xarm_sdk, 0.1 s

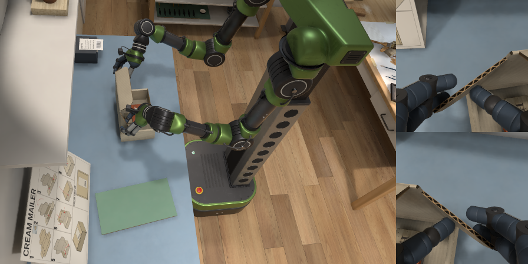R 610 -149 166, 60 17 -78, 29 -96 1, 15, tips 0 -16 143, 12 13 143, -12 18 145. L 589 121 165, 62 -8 -78, -15 -99 -1, 16, tips 0 17 143, 12 -14 144, -12 -19 146. Base. Camera 587 846 1313, -21 -50 -84, -98 14 17
right.set_servo_cartesian([609.7, -148.6, 165.6, 179.0, -38.6, 17.3])
right.set_gripper_position(98)
right.move_thumb(0.0, -16.2, 142.5)
right.move_index(11.5, 13.1, 143.3)
right.move_middle(-11.5, 17.8, 145.1)
left.set_servo_cartesian([588.7, 120.9, 165.3, -179.3, -38.7, -9.0])
left.set_gripper_position(109)
left.move_thumb(0.0, 16.8, 142.9)
left.move_index(11.5, -13.9, 143.7)
left.move_middle(-11.5, -19.1, 145.5)
base.move(0.0, 0.0, 0.0)

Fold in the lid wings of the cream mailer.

right.set_servo_cartesian([599.8, -149.4, 165.4, 179.9, -38.7, 10.0])
right.set_gripper_position(0)
right.move_thumb(0.0, -6.8, 140.0)
right.move_index(11.5, 9.1, 143.4)
right.move_middle(-11.5, 10.0, 143.2)
left.set_servo_cartesian([579.7, 119.6, 164.6, -179.5, -38.9, -2.0])
left.set_gripper_position(0)
left.move_thumb(0.0, 6.2, 139.9)
left.move_index(11.5, -10.7, 143.0)
left.move_middle(-11.5, -11.1, 143.5)
